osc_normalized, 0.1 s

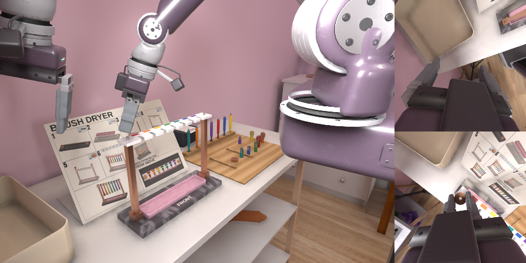R 486 200 295, 26 23 -94, 67 -74 0, 28. L 469 411 367, 23 12 -97, -68 -69 -24, 94. Base. Camera 18 573 486, 54 -77 -35, -82 -57 -1

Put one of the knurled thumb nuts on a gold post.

[0.001, -0.001, -0.004, 0.000, 0.000, 0.000, 0.61, 0.000, 0.000, 0.000, 0.000, 0.000, 0.000, -1.00, 0.000, 0.000, 0.000]
